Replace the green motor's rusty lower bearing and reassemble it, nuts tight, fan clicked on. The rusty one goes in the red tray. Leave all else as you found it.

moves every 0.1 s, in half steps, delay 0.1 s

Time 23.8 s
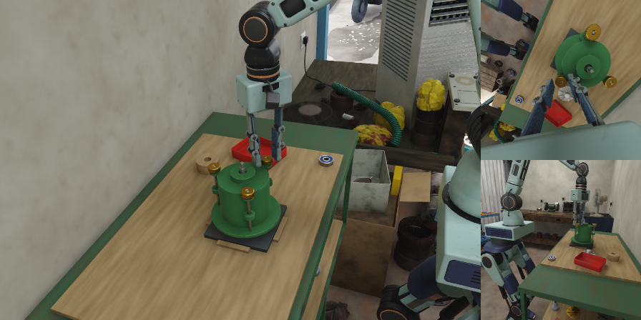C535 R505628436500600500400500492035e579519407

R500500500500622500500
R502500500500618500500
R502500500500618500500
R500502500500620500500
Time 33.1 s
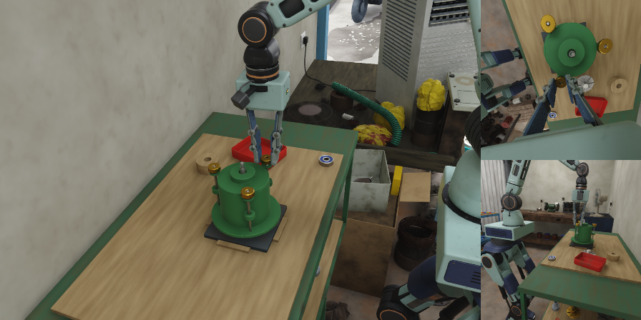C535 R505628435500600500400500498024e579519406

R502498502500380500500
R500498500500380500500
R500498500500388500500
R500498500500430500500
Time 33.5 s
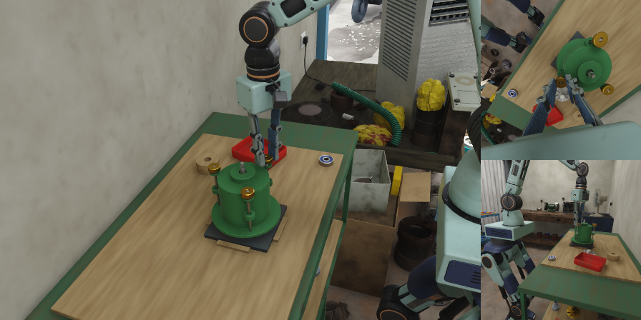C535 R505628435500600500429500429024e580519409

R500498500500474500500
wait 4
R500496500
hold
hold
R500496500500550500511
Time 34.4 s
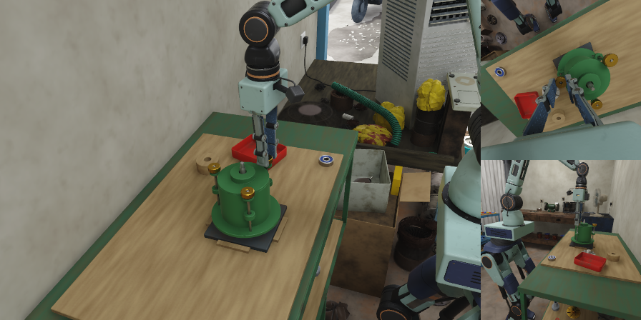C535 R505628436500600500446500416024e580519409

R500496500500600500500
R500496500500616500500e495500484
R500500500500620498500
R500502498500620498500
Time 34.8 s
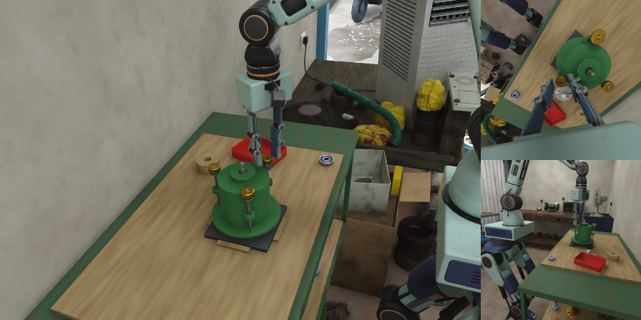C535 R505628436500600500402500482035e579519406

R500502500500618500500
R502500500500618500500
R502500500500620500500
R500500500500620500500
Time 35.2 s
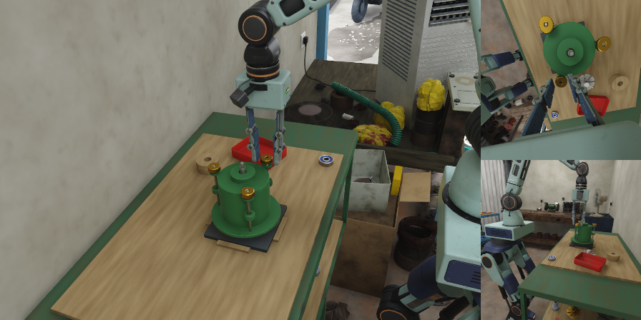C535 R505628436500600500425500566035e579519405

R500500500500618498500
R500500500500618498500
R500500500500618500500e493502482
R500500500500620500500
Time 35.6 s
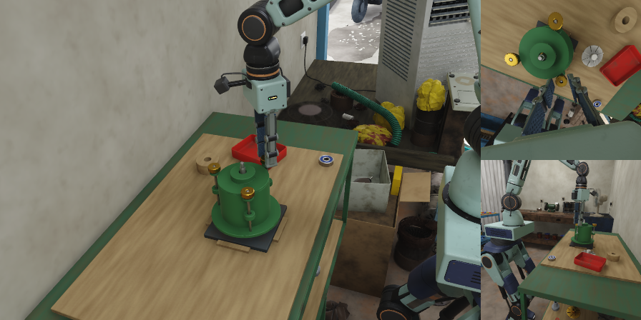C535 R505628436500600500503500600035e578519402

R500500498500620498500
R500502500500620498500
R500500502502618500500
R500500502502620500500
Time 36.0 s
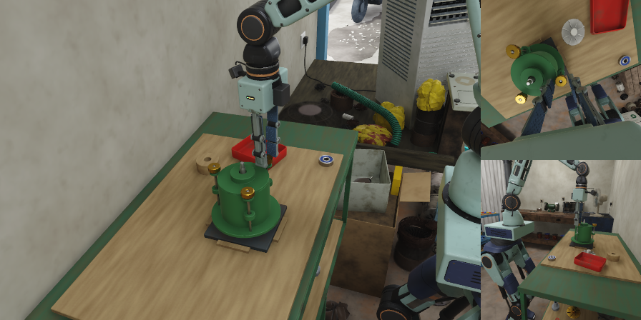C535 R505628436500600500574500568035e576520399

R500500500500618500500
R500500500500620500500e490506479
R500500500500618498500
R500500498500618498500
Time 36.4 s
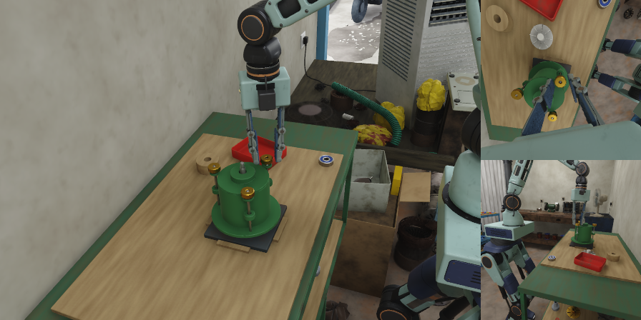C535 R505628436500600500596500474035e574521395

R500500500500620500500
R500502500502618500500
R500502500502602498478
R500500500500518500500
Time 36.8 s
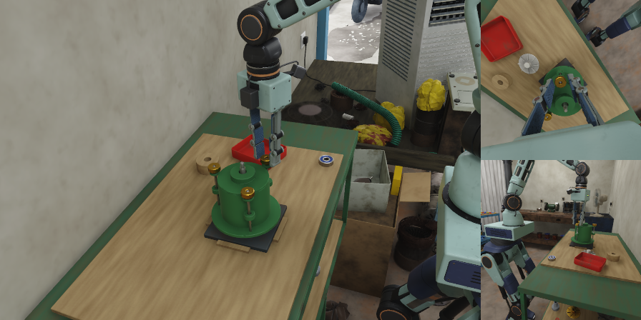C535 R505628436500600500551500414035e572522391

R500498502500430500500
R502498498498386500500
R502498498498380500500
R502496498498380500500
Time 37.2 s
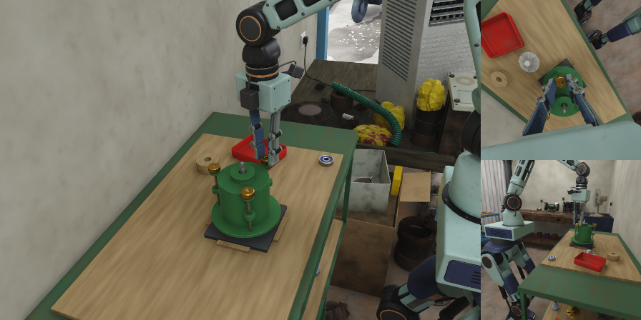C535 R505628436500600500585500447026e574521395

R502496498498378500500
R502496498498380500500e509496513
R502496498498380500500
R502496498498378500500
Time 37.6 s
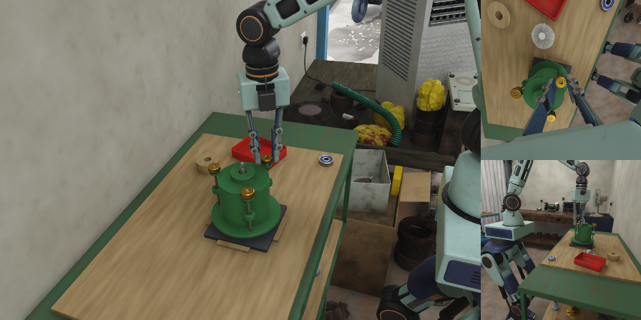C535 R505628436500600500594500534026e576520398

R502494498498380500500
R502494498498380500500
R504494498498382502500
R504494498498380500500
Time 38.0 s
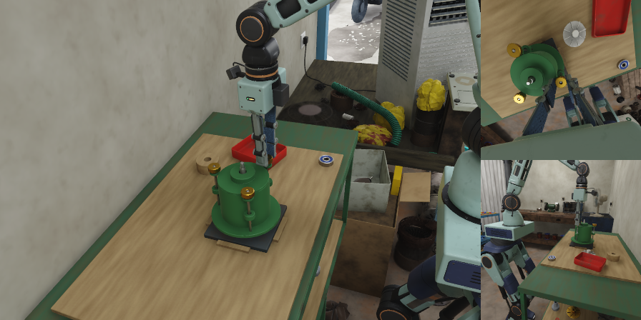C535 R505628436500600501532499595026e578520402

R502494498498380500500
R502494498498380500500
R502494498498382500500
R502492500498382500500
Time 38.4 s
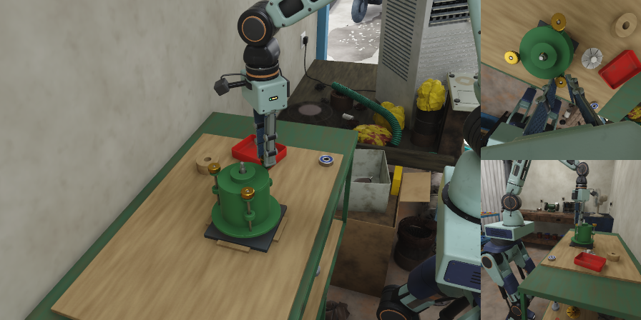C535 R505628436500600501437499578026e579519404

R502492500498378500500
R502492500500382500500
R502492500500380500500e502498502
R502492500500382500500
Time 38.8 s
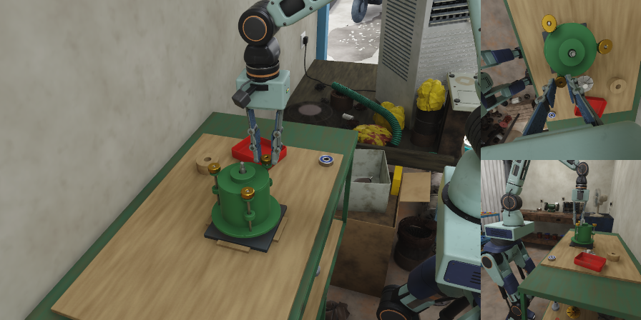C535 R505628436500600500400500499026e579519406

R502492500500380500500
R502492500500382500500
R500494498500388500500
R500500498500430500500
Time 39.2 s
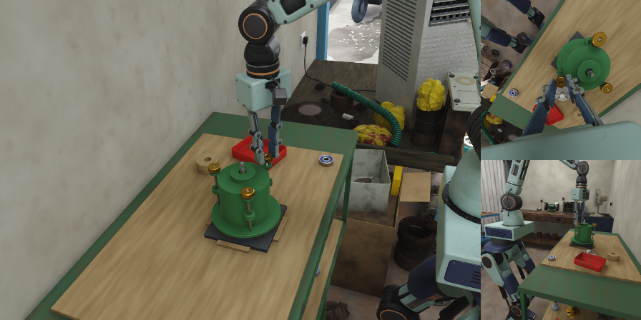C535 R505627435500600500437500422026e580519408

R500502500500476500500
R500502500500496500500
R500500500
hold
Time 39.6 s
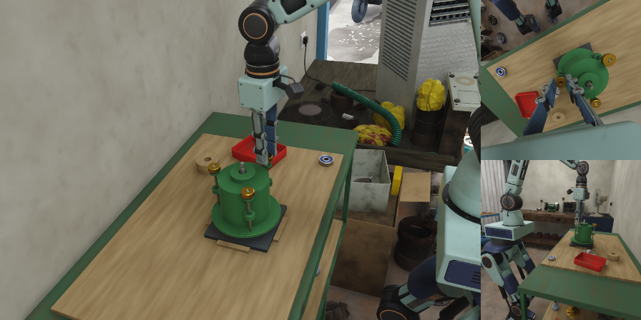C535 R505627435500600500446500416026e580519408

R500498500500504500500
R500490500500522500500
R502480500500546500500
R506466506500574500500
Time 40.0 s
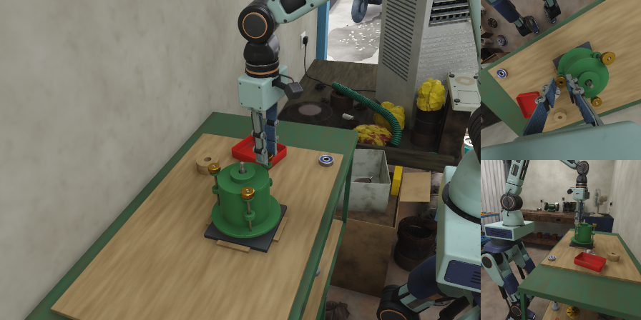C535 R505625436500600500437500423026e581519408

R515460513500594500500
R532472530500602500500
R549494543500604498500
R547514543500608498500
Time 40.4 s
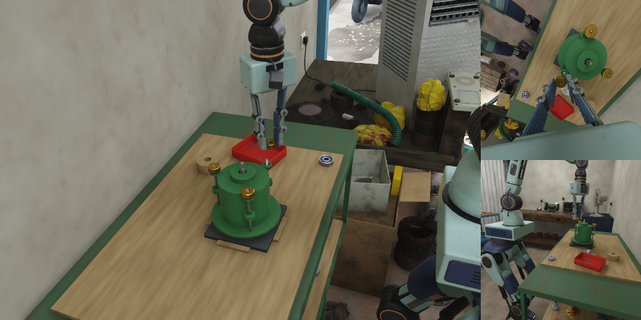C535 R512619441500600500400500492026e587517407

R534532534500606500500
R528560526502606498500
R526582522502606498500
R521594521500606500500e458512503
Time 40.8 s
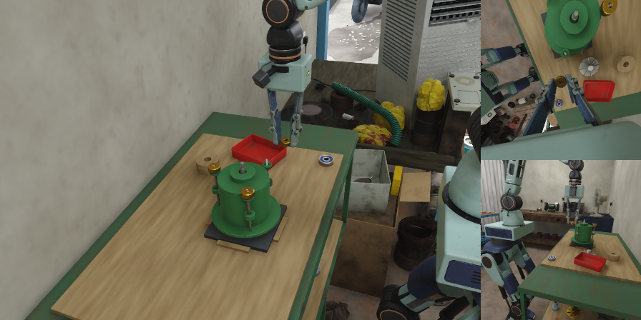C535 R519631448500600500425500566026e585518408

R521598519500606500500
R519594517500604500500
R517586517502602500500
R513570511502584500500
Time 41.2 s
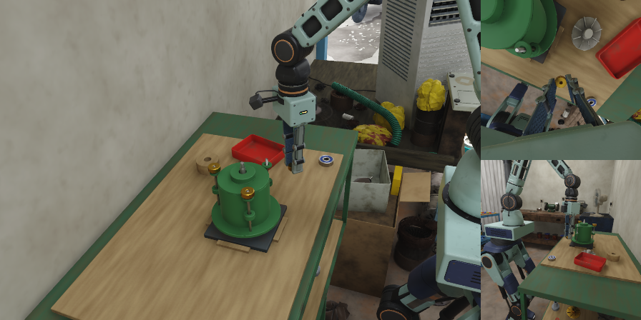C535 R523650451500600500485501599026e573522410

R506552506500560500500
R502538502500530500500
R502530500
R500518500500500500500
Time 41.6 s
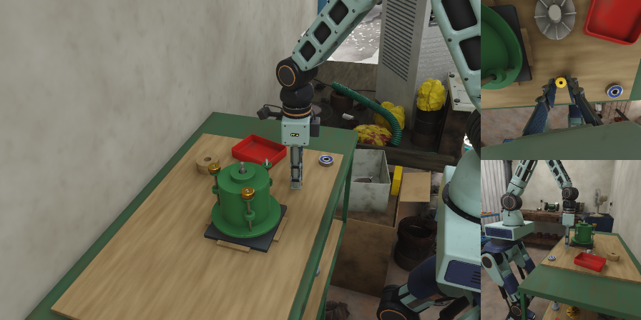C535 R524662452500600500522500597026e566526411

R500508500
R500502500
R500502500
hold
hold
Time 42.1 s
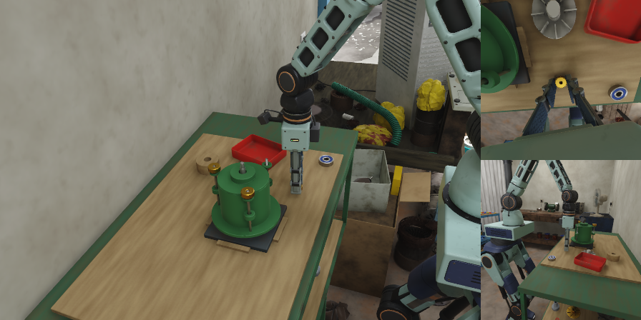C535 R524663453500600500522500597026e565526411

R500500500500500502510
R500500500502500502509
R500498500
R500496500500504500500
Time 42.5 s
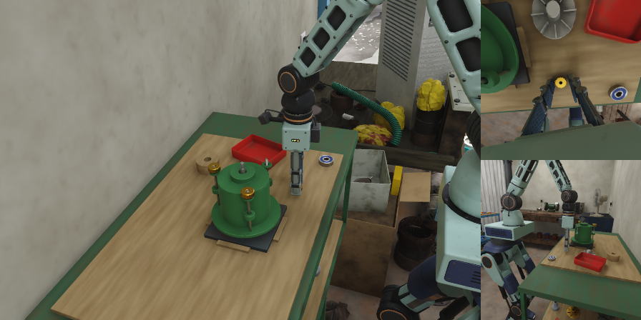C535 R524662452499600501522499597035e566526411

R500484500500520500500
R498466498500540500500
R495438492500564500500
R493416488500582500500
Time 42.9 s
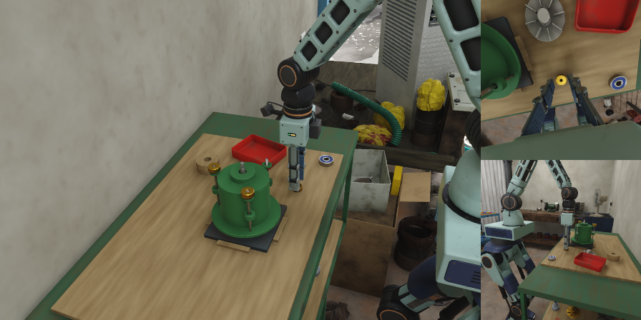C535 R524655452499600501550500587035e570523407

R491404483498590500500
R487400479498594498500e550480466
R484400477500594498500
R482402475500594498500
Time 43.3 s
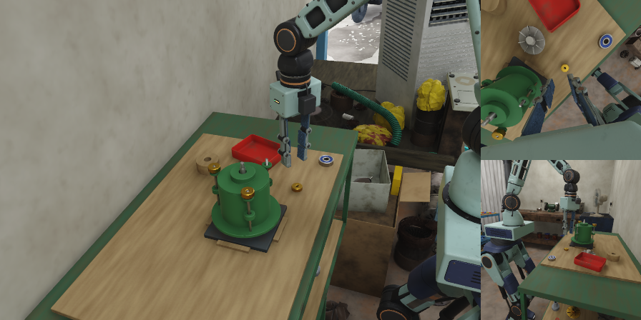C535 R520631447499600501596501527035e582518400

R480420469500592498500
R471440458498594500500
R458462437500594500500
R446478422500592498500
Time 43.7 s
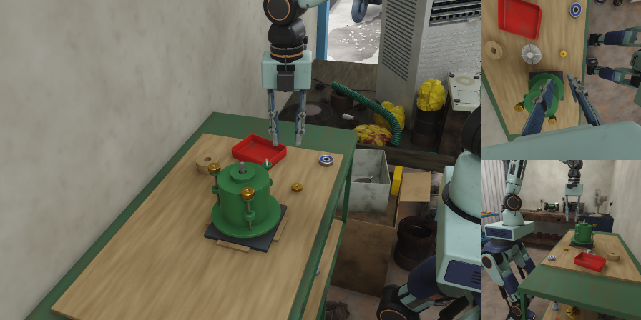C535 R513619436499600501591501458035e587517398

R442488416500590498500e469512456
R442490416498592500500e468514450
R444490414498594502500
R446496420500590500500
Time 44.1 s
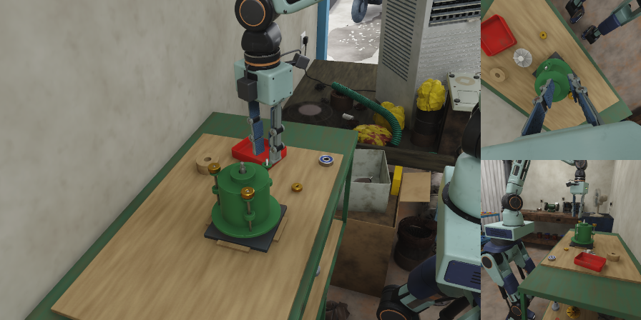C535 R501617420499600501551501414035e580520387

R458512437500574500500
R469526456500552500500
R484536477498528502500
R493542490498510502500
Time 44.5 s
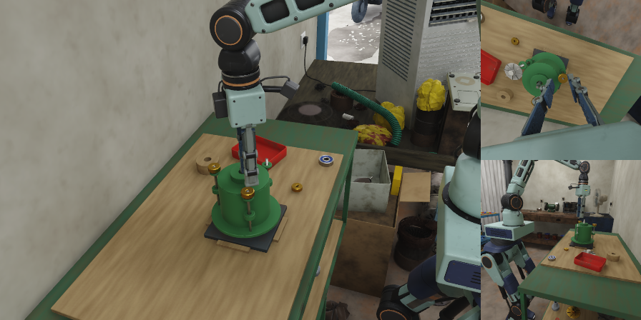C535 R494623409500600501512501401035e573524379

R498540500
R500534500
R500518500
hold
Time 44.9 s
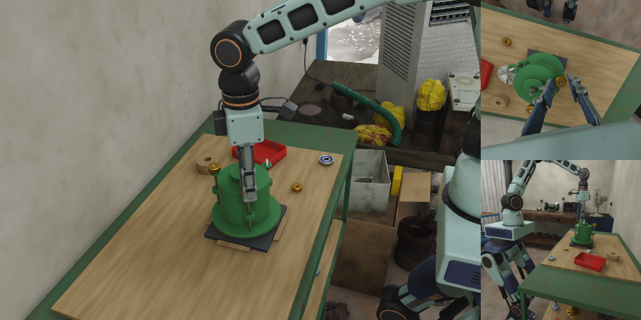C535 R494629409499600501512501401035e571526378

hold
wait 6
R500502500
hold
hold
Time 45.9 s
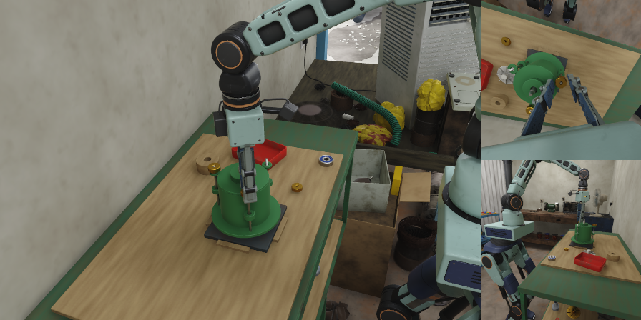C535 R494629409499600501512501401035e571526378

hold
R500500500500450500478
R498500500500400500500
R498498500500382500500
R500498498500382500500
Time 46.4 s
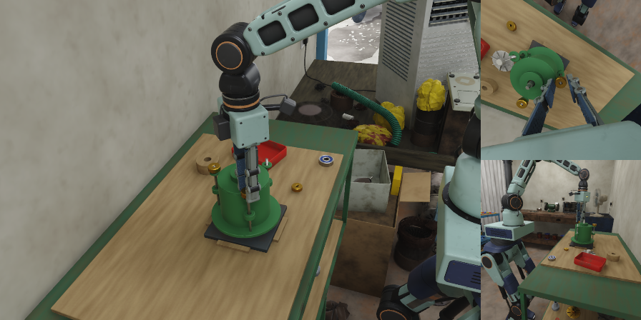C535 R494629409500600501565501424026e571524383

R500498498500380500500
R500498498500380500500
R502498498500380500500
R502498500500380500500
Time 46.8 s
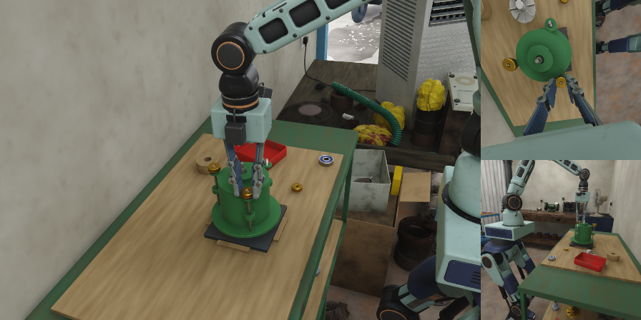C535 R494629409499600501600501492024e572522389

R502498500500380500500
R502498500500380498500
R502498500500380498500e501498512
R502498500500380498500
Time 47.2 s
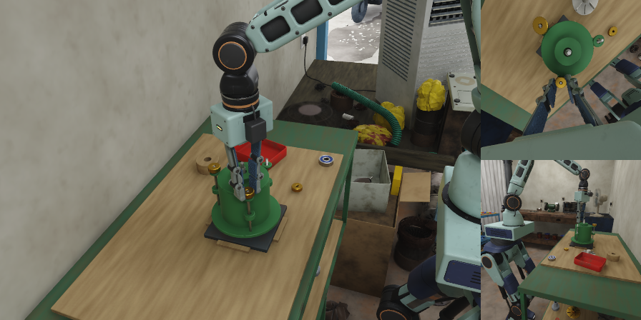C535 R493629409499600501560500580024e573522393

R502498500500380498500
R502498500502382498500
R502498500502382498500
R502498502502380498500
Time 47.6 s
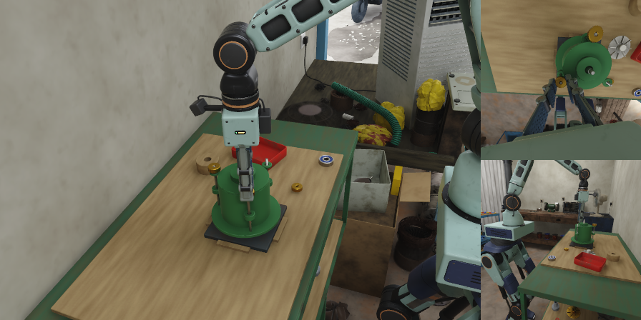C535 R493629409499600501485499599024e573521396

R502498502502382500500
R502498502500380500500
R502498502502380500500
R502498502502380500500
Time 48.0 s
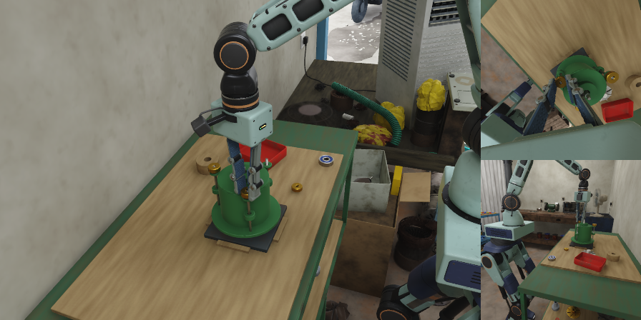C535 R493629409499600500414499550024e574521400

R502498502502380498500
R502498504502380498500e500500506
R502498504500380498500
R500498504500380498500
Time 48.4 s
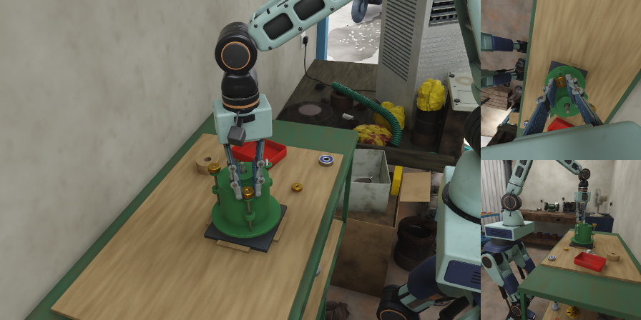C535 R494629409499600501407499463024e574521402

R500498504502382498500
R500498502502390500500
R500498502502430500500
R500498502502476500500
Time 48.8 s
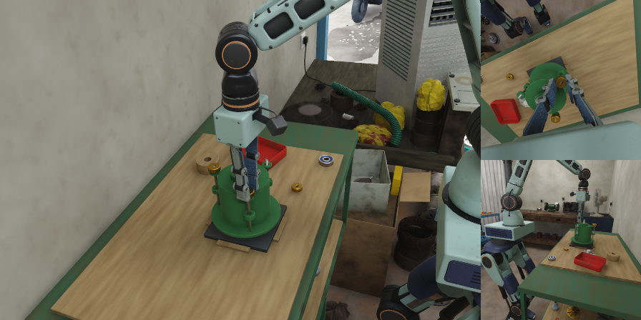C535 R494629409499600500464500407024e574521405

hold
hold
R500498502500550500511
R500498500500600500500
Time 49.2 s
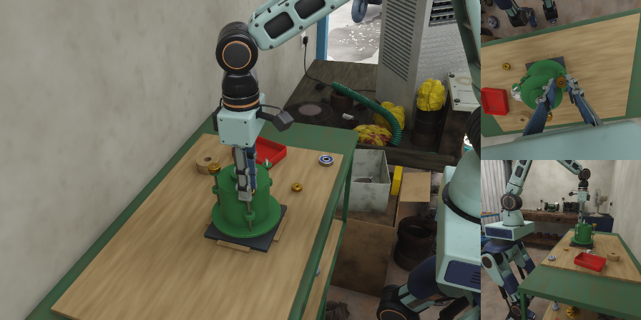C535 R494629409499600500456500410024e574521405

R500498500502620500500
R500500498500622500500
R500500498500620500500
R500500500500620500500e499500480
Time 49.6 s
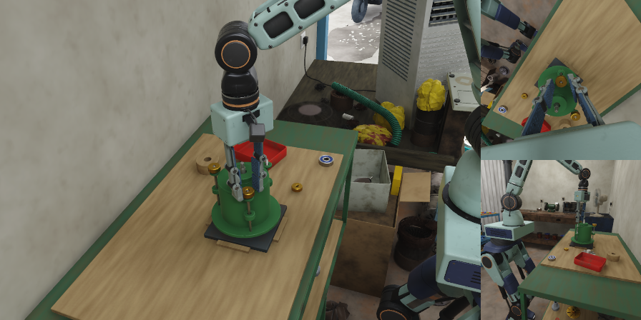C535 R494629409500600500402500479035e574521402

R500500500500620500500
R500502498500620500500
R500502500500618500500
R500500500500620500500
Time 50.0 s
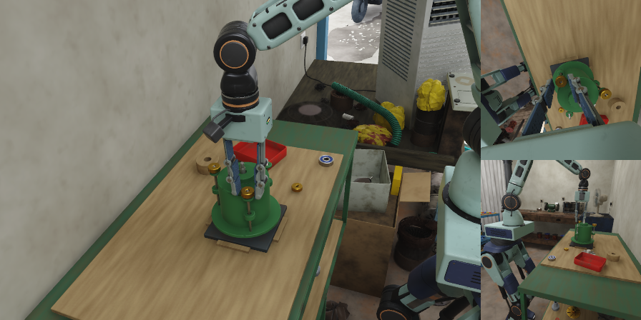C535 R494629409500600500422499563035e573521398

R500500500500620502500
R500500500500620502500
R502500500500620500500
R500500500500620500500e496504478
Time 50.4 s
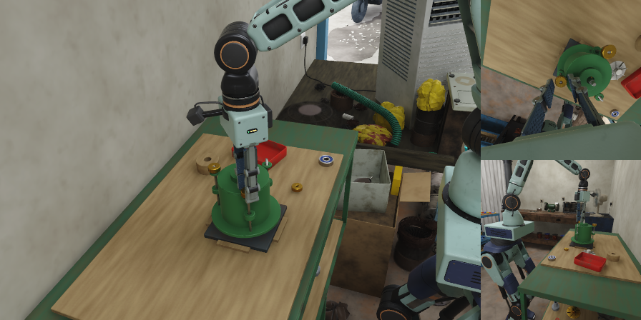C535 R494629409499600501502499600035e574521396

R498500500500620500500
R500500498500618500500
R500500500500620500500
R500500500500618500500
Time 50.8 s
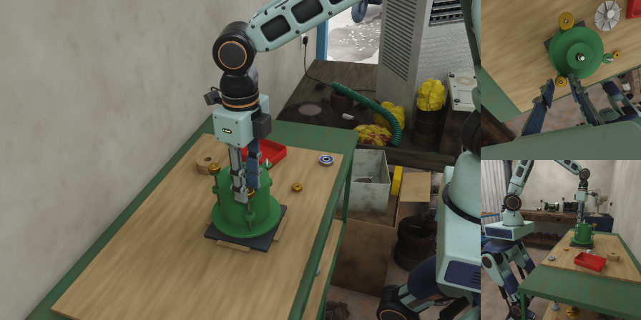C535 R494629409500600501572500569035e573522391

R500500500500618500500
R500500500500618502500e498504476
R500500500500618502500
R502502500500618500500
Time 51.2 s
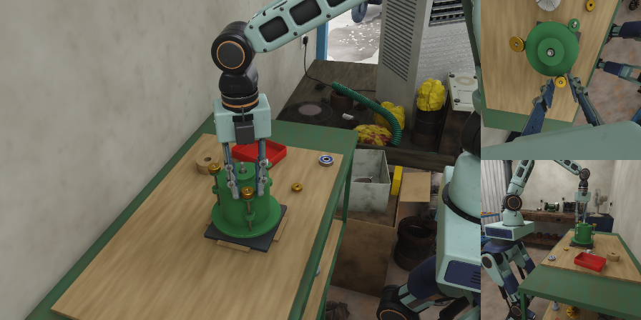C535 R494628409499600501599501487035e572523387

R500502500500620500500
R500500500500602500478
R500500500500518500500
R500500500500432500500
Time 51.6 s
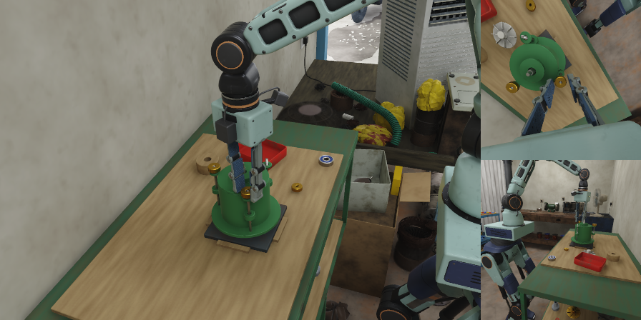C535 R494629409499600501567501426027e572524384

R500500498500386500500
R500500498500380500500
R500498498500380500500e503496518
R502498498500382498500
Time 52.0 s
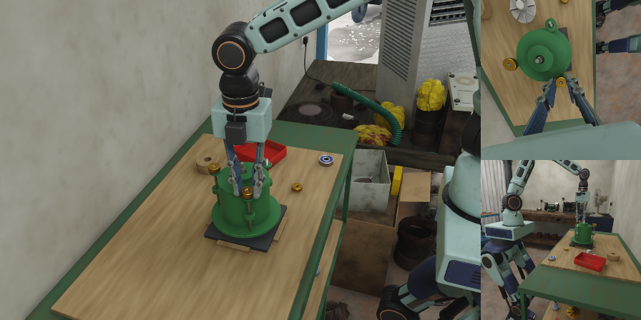C535 R494629409499600501600501503026e573523388

R502498498500378498500
R502498498500378498500
R502498498500380498500
R502498498500382498500
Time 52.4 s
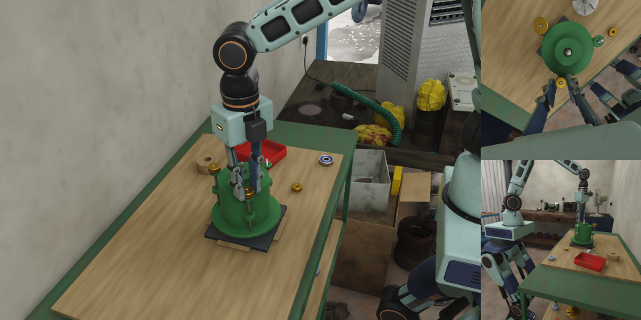C535 R493629409499600501560500580026e573522393

R502498498500380498500
R504498498502378498500
R504498500502380498500
R504498500502382498500
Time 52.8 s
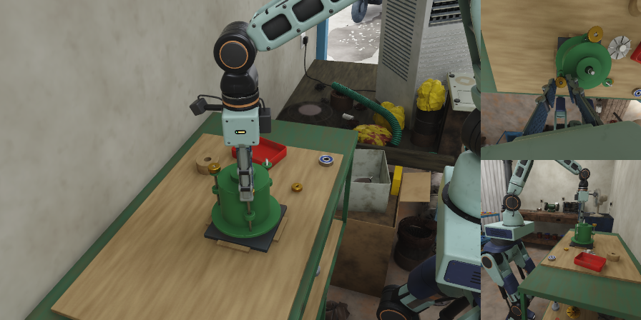C535 R493629409499600500485499599026e574521397

R504498500502382498500
R502498500502380498500
R502498500502380500500
R502498502500380500500e502498506
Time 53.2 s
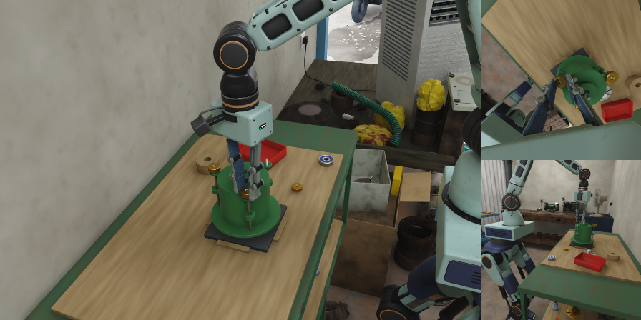C535 R493629409499600501408499539026e574521400

R502498502500382500500
R502498502502382500500
R502498502502380500500
R500498502502382498500
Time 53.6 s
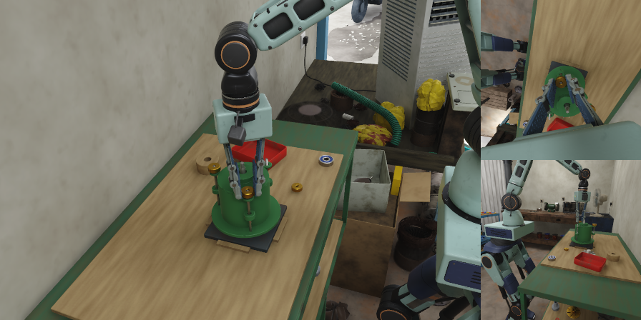C535 R494629409499600501412499452026e574521402

R500498502500382498500
R500498500500388498500
R500498500502430500500
R500498500502474500500
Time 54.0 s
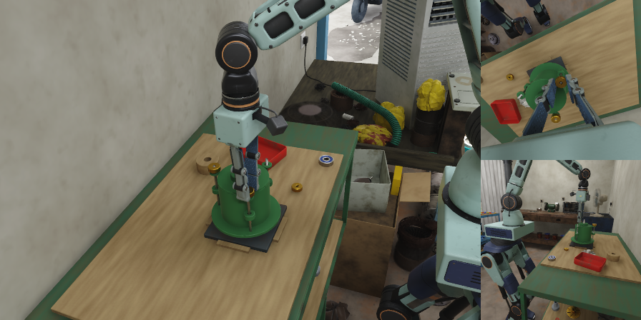C535 R494629409499600500467500406026e574521405

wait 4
R500496500
hold
hold
R500496500500550500510
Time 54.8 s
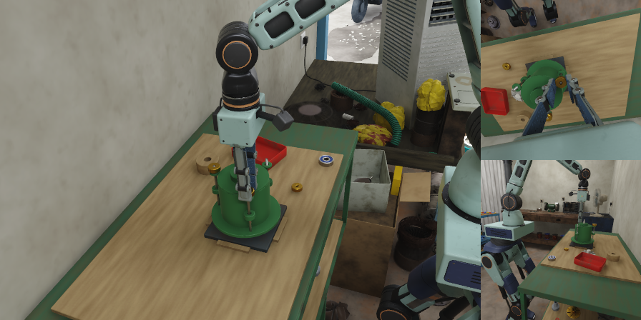C535 R494629409499600500465500407026e574521405

R500496500500600500509
R502498498500618500500
R500502498500620500500
R500502500500620500500
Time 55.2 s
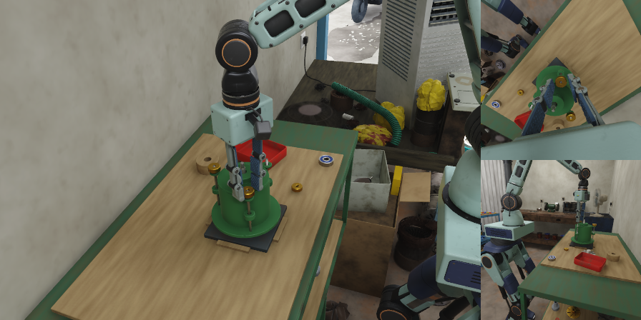C535 R494628409499600500410499457035e574521403

R500500500500620500500
R500500500500620500500e499502480
R500500500500620500500
R500500500500618500500
